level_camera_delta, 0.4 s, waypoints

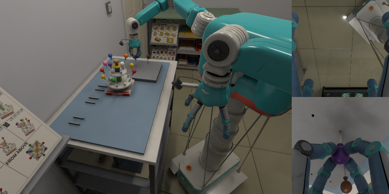R -93 510 1054, 0 100 0, 46 0 89, 18, tips 0 -16 121, 16 0 121, 0 16 121, -16 0 121. L 155 349 316, 0 100 0, -51 0 86, 126, tips 0 73 123, 73 0 123, 0 -73 123, -73 0 123. Base. Camera 1473, -3 64 76, 100 4 0

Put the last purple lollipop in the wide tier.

R501444496501499500485t500521487i471500479m500472481r530500479 L500500500t500500500 B500500500
